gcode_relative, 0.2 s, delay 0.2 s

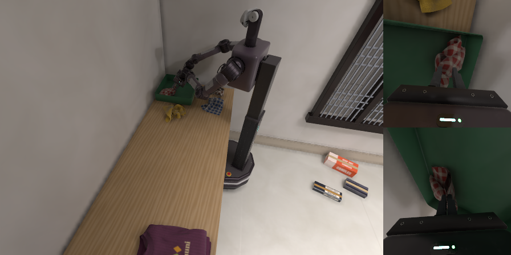R 687 -66 106, 36 54 -76, -78 -28 -56, 2. L 655 22 110, 53 15 -83, 78 28 55, 25. Base. Camera -284 1278 1145, 36 -61 -70, -85 -53 2

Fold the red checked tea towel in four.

T1 G91 G1 X5.3 Y4.2 Z10.1 A0.0 B0.0 C0.0 S0.0
T2 G91 G1 X-15.1 Y7.1 Z23.0 A0.0 B0.0 C0.0 S28.5
